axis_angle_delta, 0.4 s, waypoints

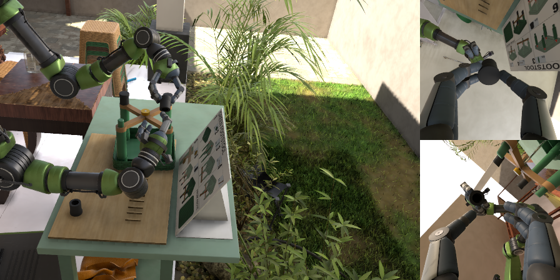R 588 -117 290, 9 99 10, -71 13 -69, 48, tips 0 -33 146, 12 32 147, -12 32 147. L 628 -30 323, -7 -85 -52, 97 5 -22, 29, tips 0 23 144, 12 -22 146, -12 -24 146. Base. Camera 512 -1179 950, 20 81 -56, 98 -17 10

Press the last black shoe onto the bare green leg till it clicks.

right position: -8.7 -3.2 -8.4; rotation: -0.96 0.20 -0.20 36.8; gripper: 4.9; thumb: 0.0 0.0 0.0; index: 0.0 0.1 0.0; middle: 0.0 0.0 0.0
left position: 1.3 2.8 -3.8; rotation: 0.99 -0.11 -0.03 36.2; gripper: 1.4; thumb: 0.0 -2.7 -1.2; index: 0.0 2.4 -0.9; middle: 0.0 2.4 -0.9
base: 0.0 0.0 0.0
